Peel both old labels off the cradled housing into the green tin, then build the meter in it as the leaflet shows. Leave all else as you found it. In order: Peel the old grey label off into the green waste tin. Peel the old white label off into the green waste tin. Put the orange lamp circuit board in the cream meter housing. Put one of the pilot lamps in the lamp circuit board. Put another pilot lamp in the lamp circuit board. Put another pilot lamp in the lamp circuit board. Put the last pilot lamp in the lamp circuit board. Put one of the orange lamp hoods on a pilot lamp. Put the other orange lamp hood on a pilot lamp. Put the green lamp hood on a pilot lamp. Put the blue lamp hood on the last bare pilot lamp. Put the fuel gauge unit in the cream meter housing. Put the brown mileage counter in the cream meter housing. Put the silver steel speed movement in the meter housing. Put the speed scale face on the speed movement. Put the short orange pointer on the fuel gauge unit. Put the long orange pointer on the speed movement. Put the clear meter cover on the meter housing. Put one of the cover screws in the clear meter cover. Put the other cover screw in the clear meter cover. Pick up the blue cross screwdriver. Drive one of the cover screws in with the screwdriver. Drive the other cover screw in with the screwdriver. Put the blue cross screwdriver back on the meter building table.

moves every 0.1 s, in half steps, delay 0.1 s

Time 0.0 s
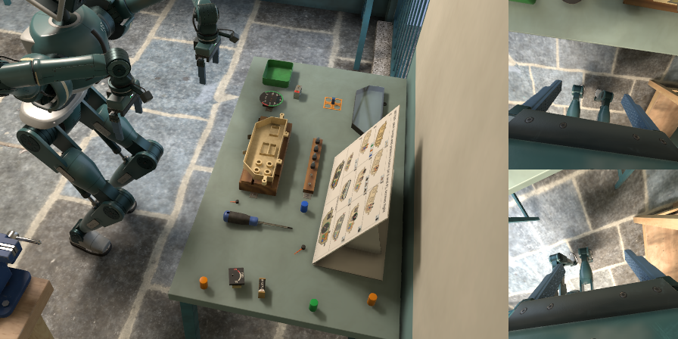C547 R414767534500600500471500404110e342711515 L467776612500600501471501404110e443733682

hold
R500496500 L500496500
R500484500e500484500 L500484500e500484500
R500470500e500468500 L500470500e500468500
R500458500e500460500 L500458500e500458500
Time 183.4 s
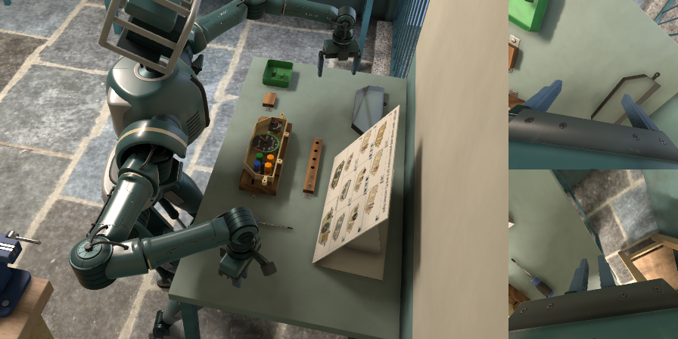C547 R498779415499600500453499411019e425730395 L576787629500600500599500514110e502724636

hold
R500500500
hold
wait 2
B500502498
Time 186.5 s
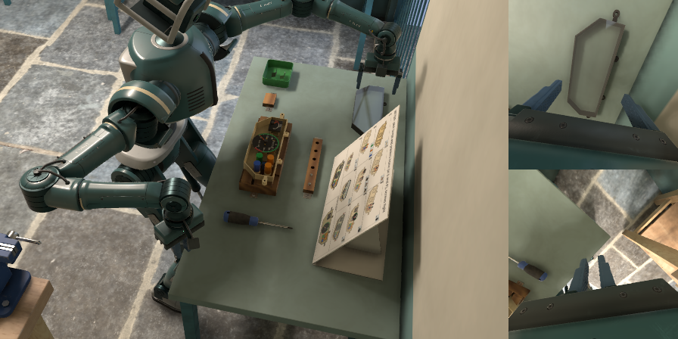C547 R462779436499600500427500432019e387729442 L609791611500600500598500480110e541727643

L500560504
L500550504
L499536502
L500524500
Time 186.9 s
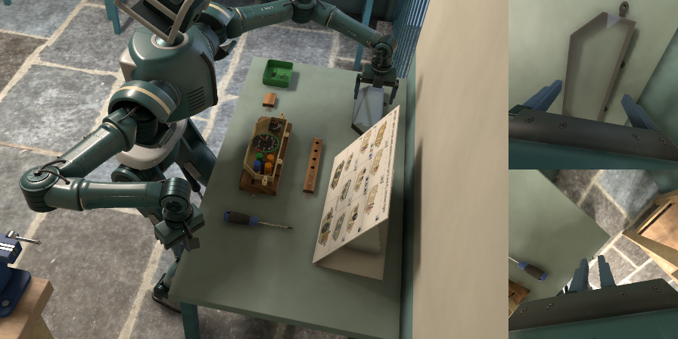C547 R462779436499600500427500432019e387729442 L608803612500600500598500481110e542732643

L501512498
hold
hold
hold
hold
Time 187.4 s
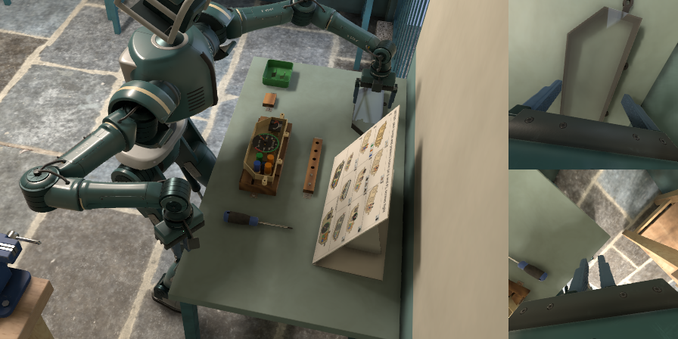C547 R462779436499600500427500432019e387729442 L609805612500600500598500481110e542733642

L489502494
L481508489
L486520492
L496528498
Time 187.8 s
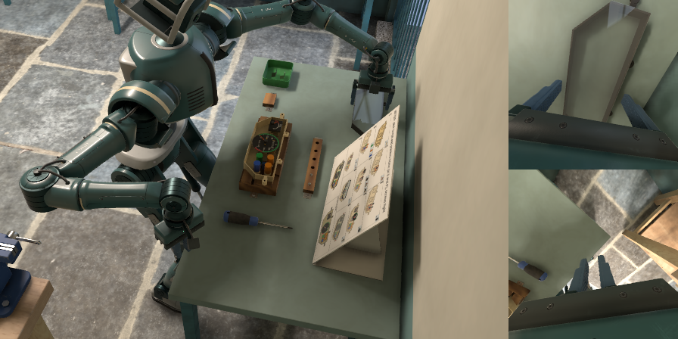C547 R462779436499600500427500432019e387729442 L606806611500600500598500480110e541732644

L501530498
L501524498
hold
L500502500
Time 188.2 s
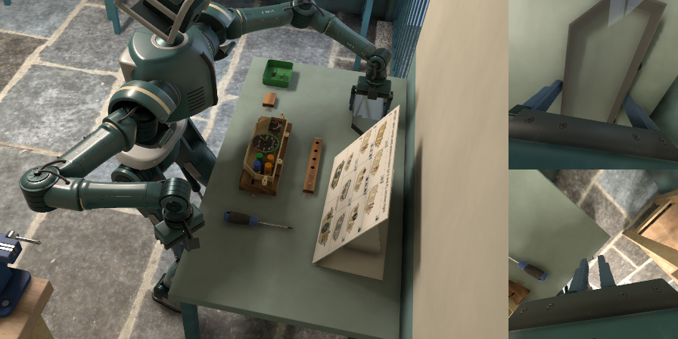C547 R462779436499600500427500432019e387729442 L606812611500600500598500481110e542735643

L500500500501500498496
hold
L500500500500500500496
hold
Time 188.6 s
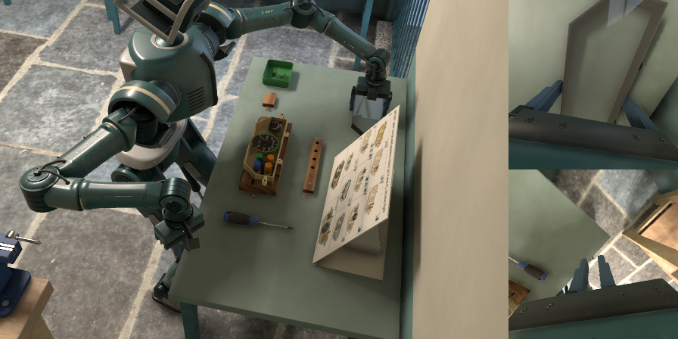C547 R462779436499600500427500432019e387729442 L606812611500600500598500481103e542735643

L500500500500500500496
hold
L500500500500500500496
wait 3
L500488500
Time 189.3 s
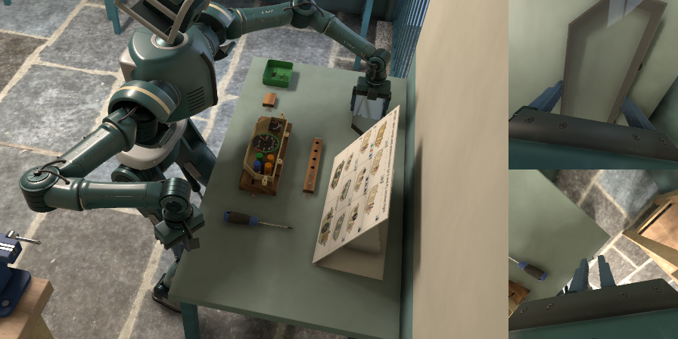C547 R462779436499600500427500432019e387729442 L606812611500600500598500481100e542735643

L498472499
L487446495
L470426488
L455418482e483452532
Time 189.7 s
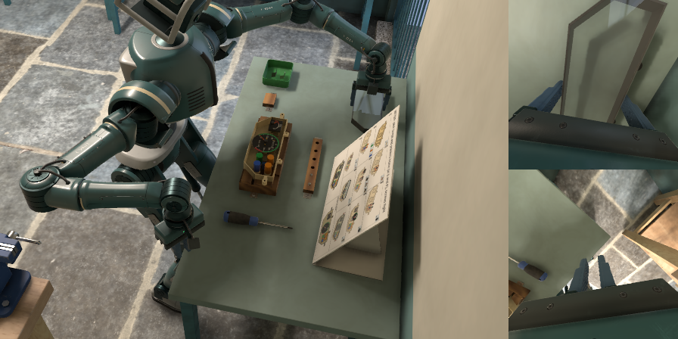C547 R462779436499600500427500432019e387729442 L603802609501600500598499481100e540730647

L444422478
L429440472
L415462467
L410482464
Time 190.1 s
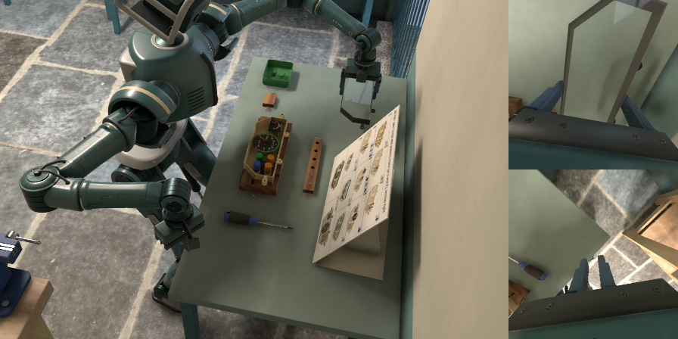C547 R462779436499600500427500432019e387730442 L588788603501600500598499481100e534723655

L408494463
L405500461
L406502460
L409500454e498490499
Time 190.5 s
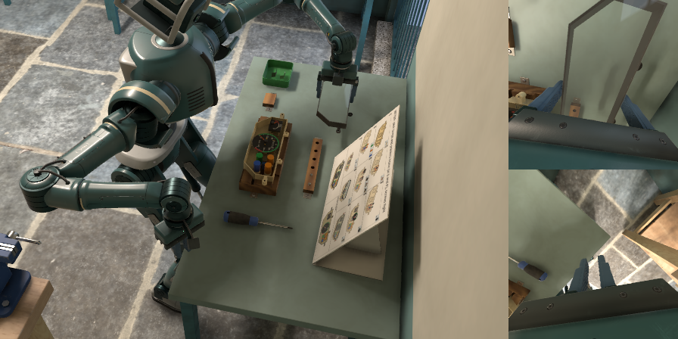C547 R462779436499600500427500432019e387730442 L567788595501600500598499481100e531722660

L411500451e505484487
L413502443
L419500440
L421500436
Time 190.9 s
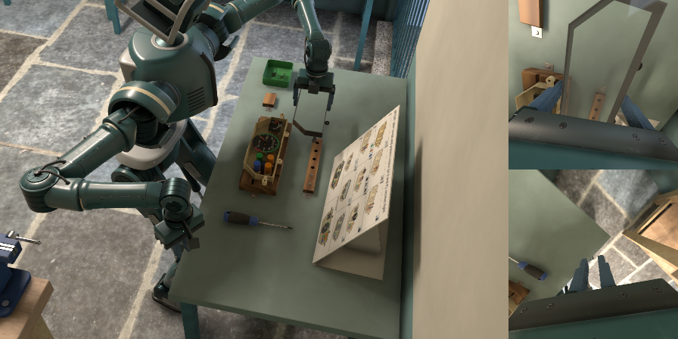C547 R462779436499600500427500432019e387730442 L548788583501600500598499481100e534719655

L423500433
L424500431499500502500
L426500432
L425500434499500502500e525478418
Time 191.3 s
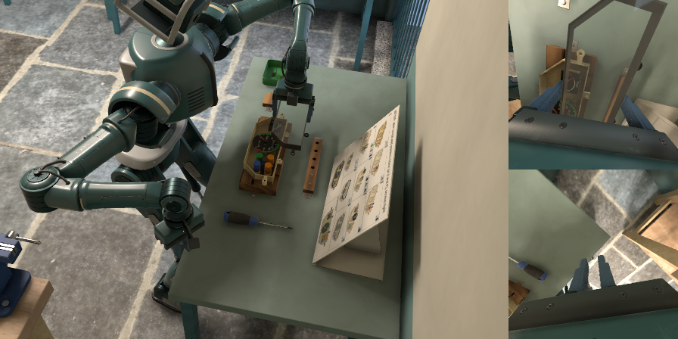C547 R462779436499600500427499432019e387730442 L532788567501600500598499481100e540716640

L426500435
L436502442
L446506452499500502500
L464510469
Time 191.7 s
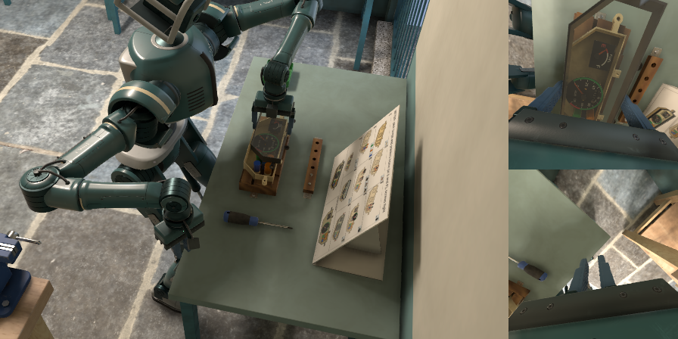C547 R462779436499600500427500432019e387729442 L517789555500600500598500481100e544713621

L482512483
L493508492
hold
hold
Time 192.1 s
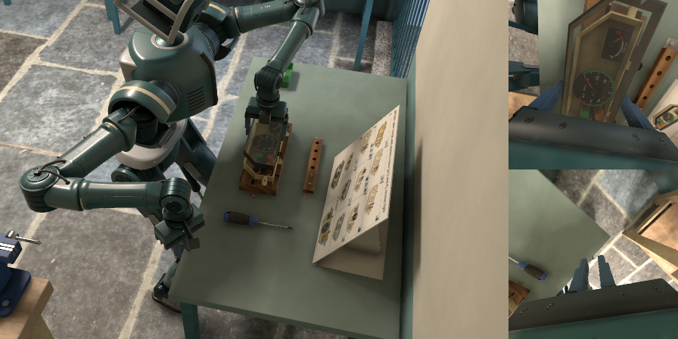C547 R462779436499600500427500432019e387729442 L515790552500600500598500481100e544714618

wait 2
L500500500
L500504496
L501508494
L501508494
L501508494
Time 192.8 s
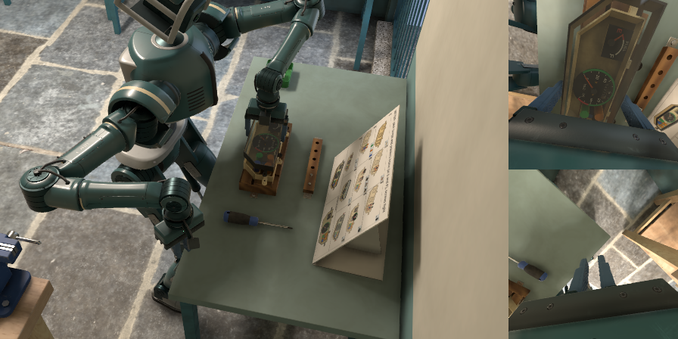C547 R462779436499600500427500432019e387729442 L515792551500600500598500481100e545715616

L502510496
L501510498
L500510500
L499510502
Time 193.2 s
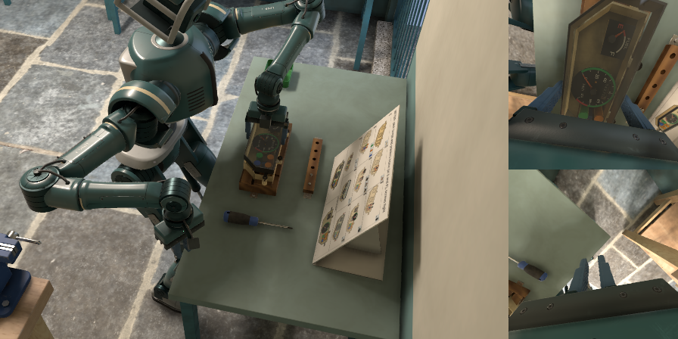C547 R462779436499600500427500432019e387729442 L515794550500600500598500481100e545716615

L500510500
L500510500
L500510500
L500508500
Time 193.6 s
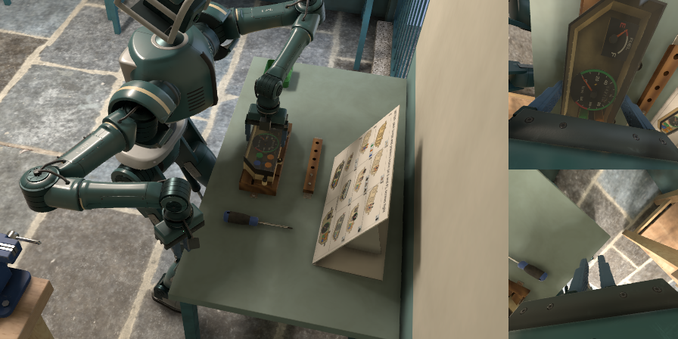C547 R462779436499600500427500432019e387729442 L515796551500600500598500481100e545717615

hold
L500500500500500500500
hold
hold
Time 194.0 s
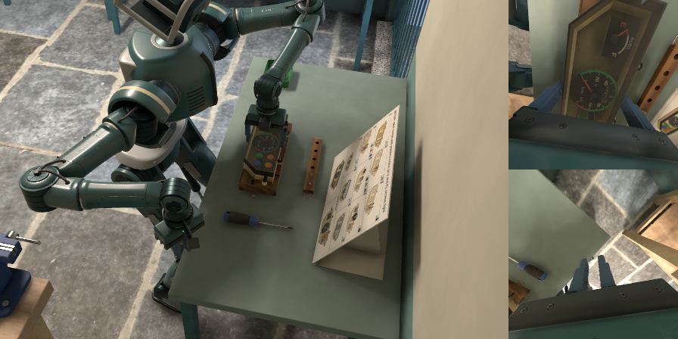C547 R462779436499600500427500432019e387729442 L515796551501600500598499481100e545717615

hold
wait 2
L500500500501500503510
hold
hold
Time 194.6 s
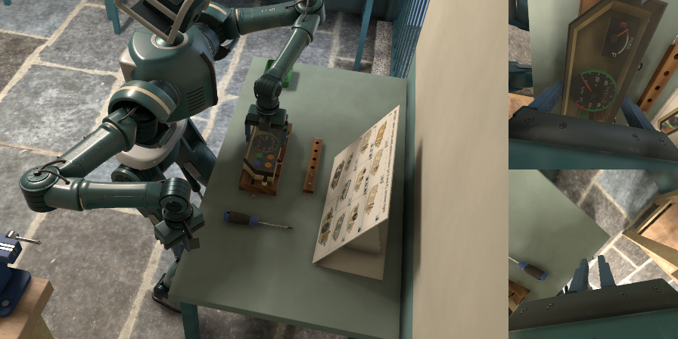C547 R462779436499600500427500432019e387729442 L515796551500600500598500481108e545717615

L498500499
hold
L500482500
L502456501500500500460
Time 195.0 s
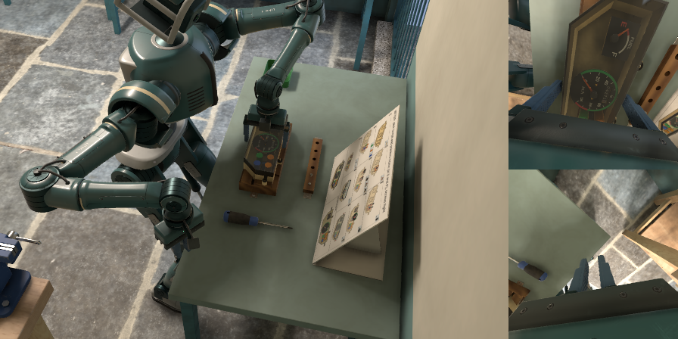C547 R462779436499600500427500432019e387729442 L515795551500600500598500481110e545717615

L520454488500498500460
L547470473500492500460
L567484461500488500460
L577496456500486500460
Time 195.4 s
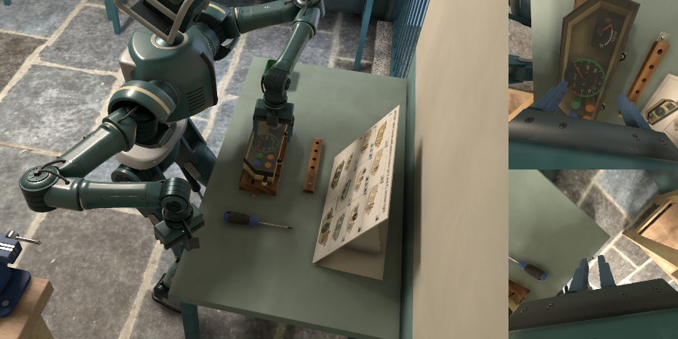C547 R462779436499600500427500432019e387729442 L524787546500600500599500486082e545714615

L580508455500486500460
L579518456500486500460
L575532459500486500460e503520465
L568544460500486500467
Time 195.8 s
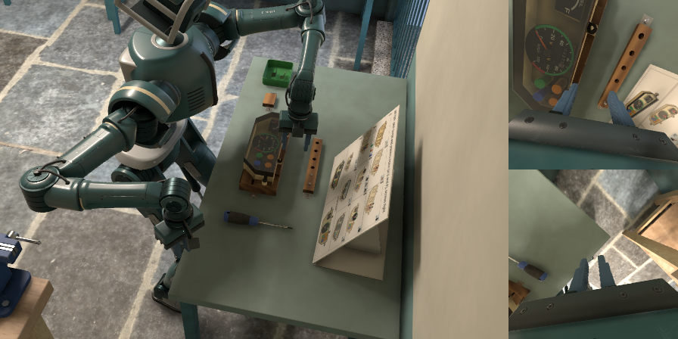C547 R462779436499600500427500432019e387729442 L541791536499600500600501497046e546719609

L555548466498486499500
L543546476498490499500
L529536484498494499500
L516524491500496500500
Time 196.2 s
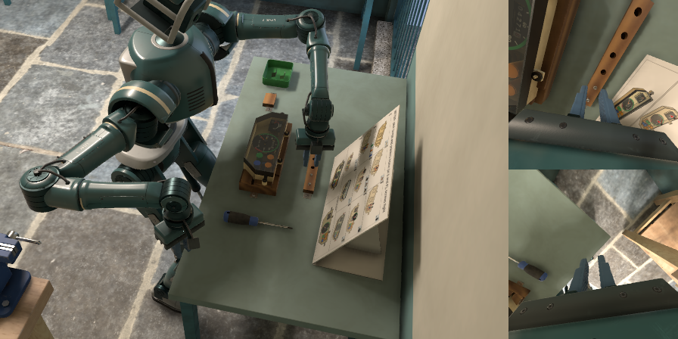C547 R462779436499600500427500432019e387729442 L551801530498600500600502505022e546725602

L509512496
hold
hold
hold
hold
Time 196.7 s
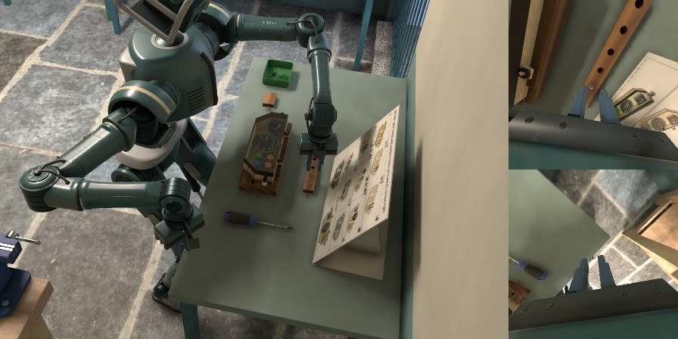C547 R462779436499600500427500432019e387729442 L552802530498600500600502506022e546726602

L497516496499498497496
L494532494
L495536497
L498528499
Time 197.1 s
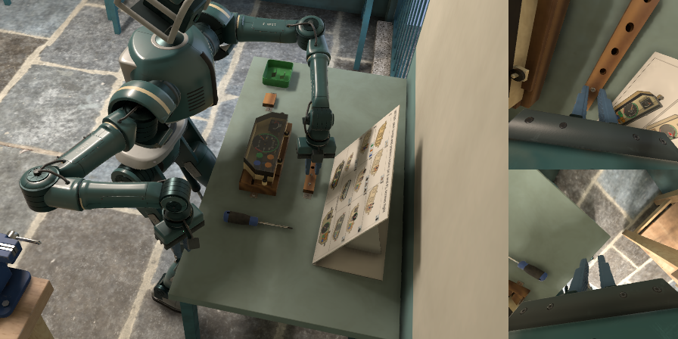C547 R462779436499600500427500432019e387729442 L551807529500600500600500506018e546728601

L498514499
L500504500501500498500
hold
L500500500500500500496
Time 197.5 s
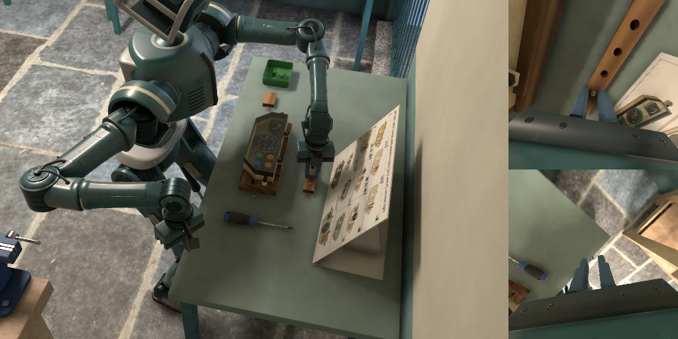C547 R462779436499600500427500432019e387729442 L551810529500600500600500507018e546730600

hold
L500498500500500500496
hold
L500500500500500500497
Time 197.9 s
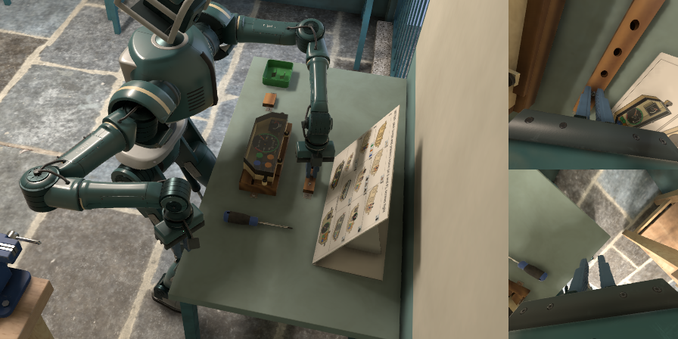C547 R462779436499600500427500432019e387729442 L551809529500600500600500507010e546730600

hold
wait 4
L500490500
L499474502
L494446515498502499500
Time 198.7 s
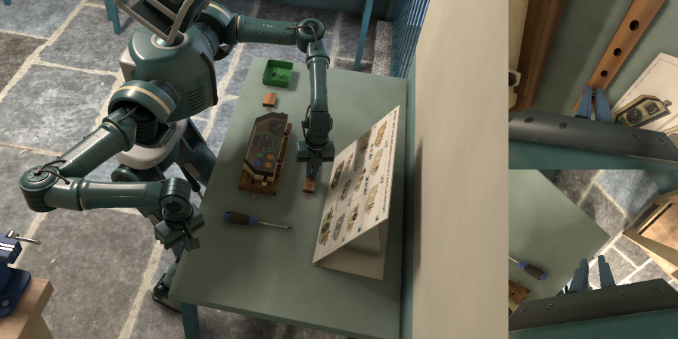C547 R462779436499600500427500432019e387729442 L551808529500600500600500507008e546728600

L490426531500506500500
L483420548500510500500
L476426560500512500500
L471446578500512500500e492460578
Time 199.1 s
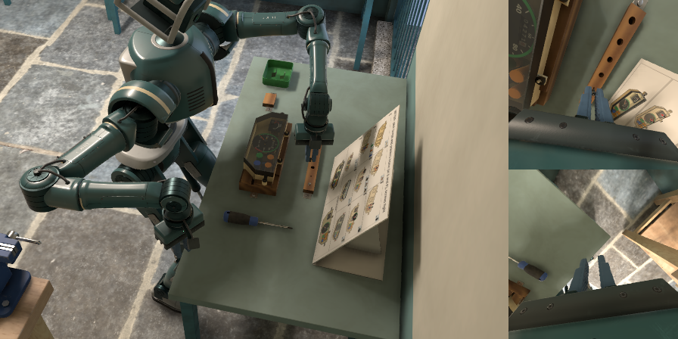C547 R462779436499600500427500432019e387729442 L548792537501600499600499501008e546719613

L467470589502512501500
L464488594502512501500
L462498598502510501500
L462502598500510500500
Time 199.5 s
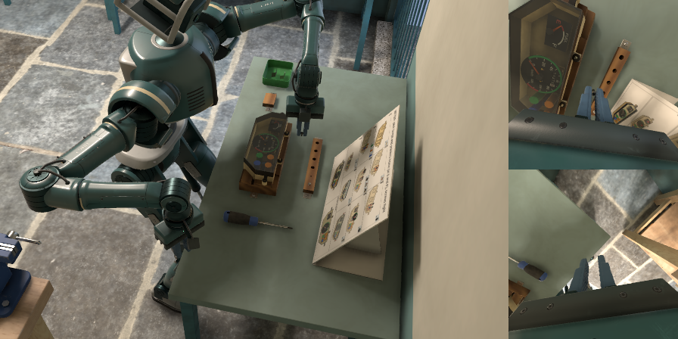C547 R462779436499600500427500432019e387729442 L541786557501600499600499492008e542715633

L464502599500512500500
L464502599502512501500
L466504591502510501500
L475516566502508501500e463514567
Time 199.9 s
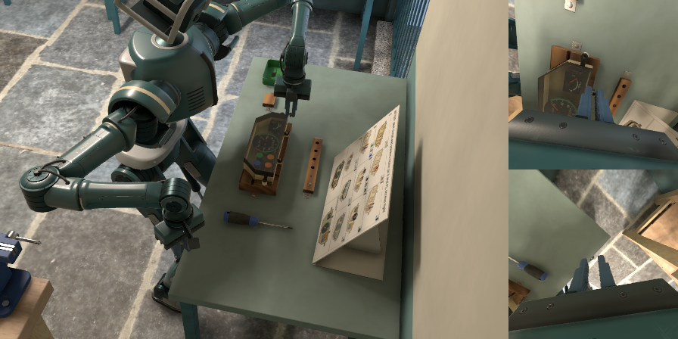C547 R462779436499600500427500432019e387729442 L532786578501600499599499484008e534719655

L484530541
L492528518502502501500
L500518504
L500508500
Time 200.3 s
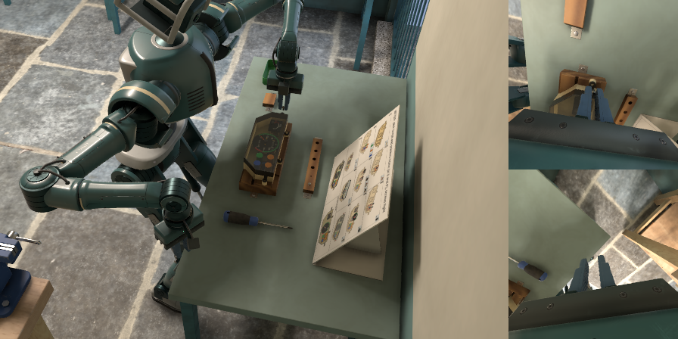C547 R462779436499600500427500432019e387729442 L529791586500600499598499481008e531721660

hold
L500500500
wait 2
L500502500
L499504502
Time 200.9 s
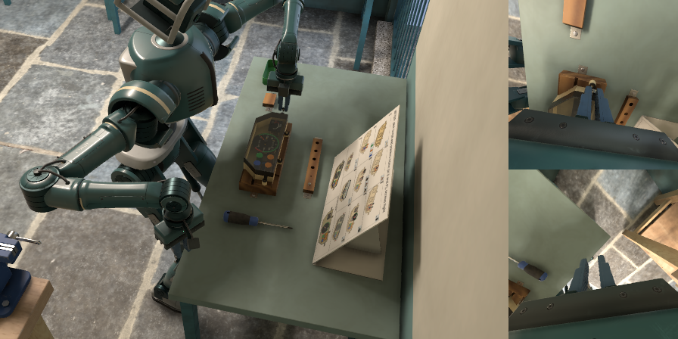C547 R462779436499600500427500432019e387729442 L529792586500600500598500481008e531721660

L499508502
L499510502
L497510501
L499510502
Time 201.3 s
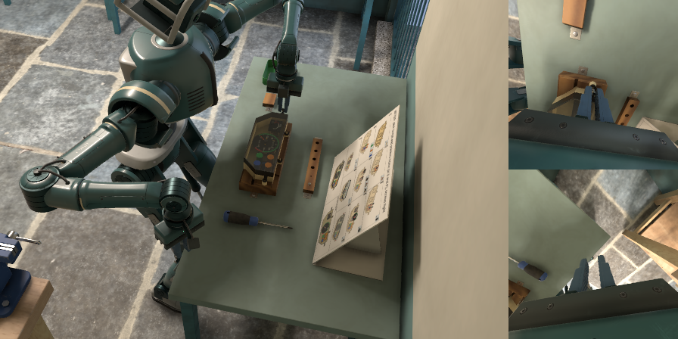C547 R462779436499600500427500432019e387729442 L529793586500600500598500481008e531722660

L500512500
L500512500
L500510500
hold
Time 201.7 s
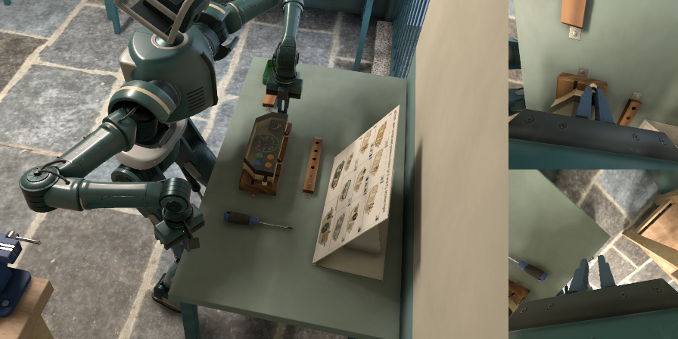C547 R462779436499600500427500432019e387729442 L529796586500600500598500481008e532723659

L500500500
hold
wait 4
L500500500500500500508
hold
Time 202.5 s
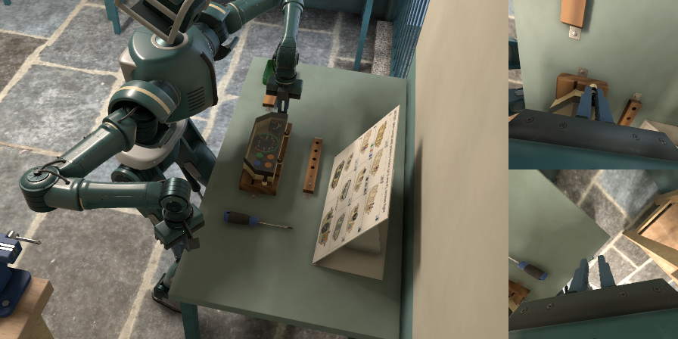C547 R462779436499600500427500432019e387729442 L529796586500600500598500481008e532723659

hold
hold
L500492500
L500470500
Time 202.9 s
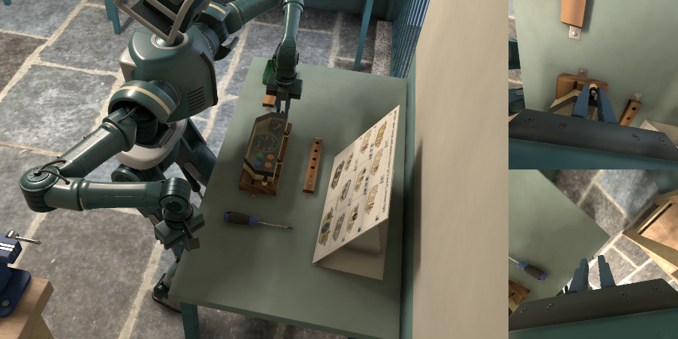C547 R462779436499600500427500432019e387729442 L529796586500600500598500481016e532723660

L503454490500506500506
L512462461500520500500
L521478432500534500500
L528492415500544500500
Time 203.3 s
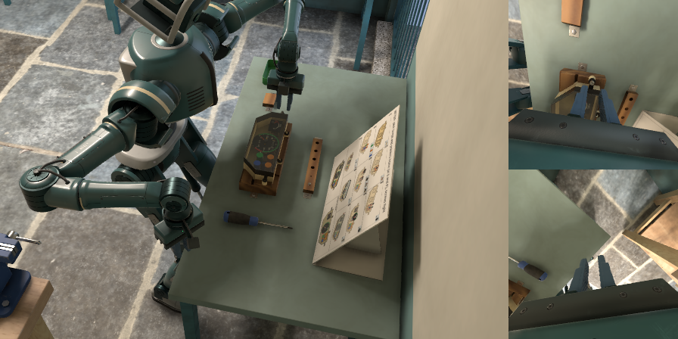C547 R462779436499600500427500432019e387729442 L531788581500600500596499471022e535719652

L530498407500550500500e542486407
L530500404500550500500e536492401
L530502404500548500500e529500406
L530502407498548499500e521506411
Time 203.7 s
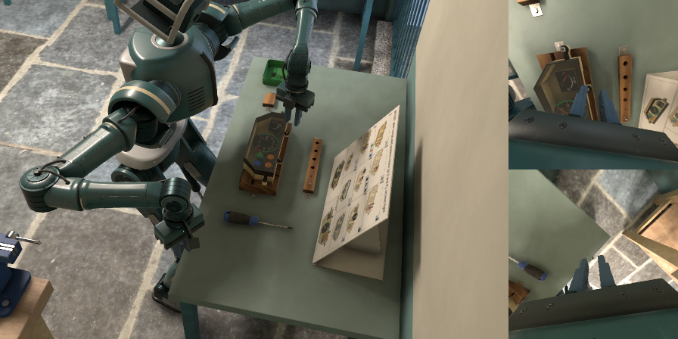C547 R462779436499600500427499432019e387730442 L537787560500600500578500438022e544717630

L530504407498550499500e516510413
L530508407498550499500e511514410
L529518409498552499500e505520412
L529532413498552499500
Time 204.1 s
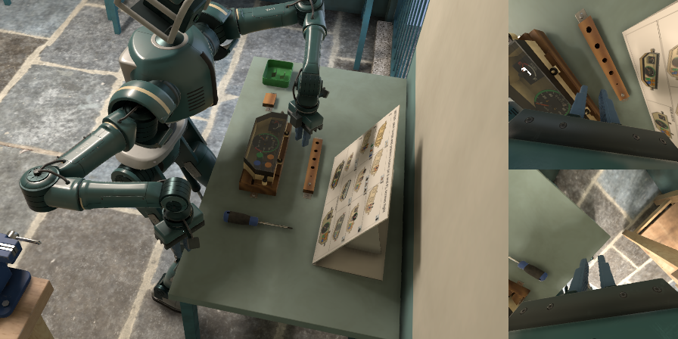C547 R462779436499600500427499432019e387730442 L544789539500600500549500413022e546720610

L527544421498550499500
L522550439498544499500
L515548456498536499500
L510534474501524498500
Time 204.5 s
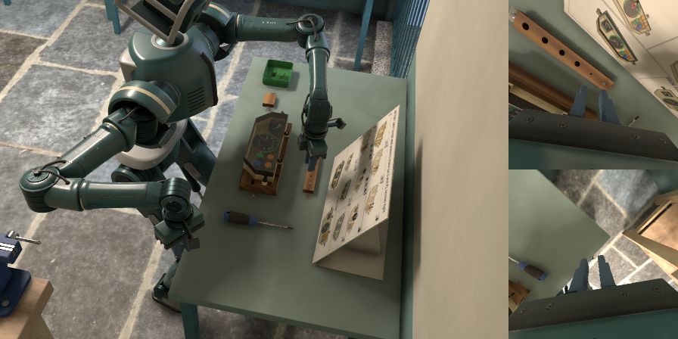C547 R462779436499600500427500432019e387730442 L549798524499600500515500401022e545729596

L508520486501512498500
L506508494498504499500
hold
L499500502500500500500
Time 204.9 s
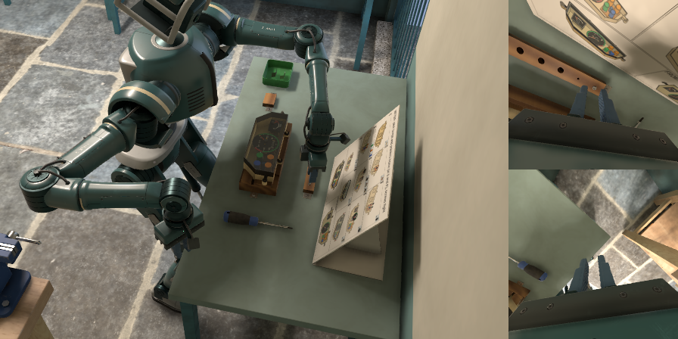C547 R462779436499600500427500432019e387730442 L550802521500600500506500400022e545730594

hold
hold
hold
L497518496500500500496
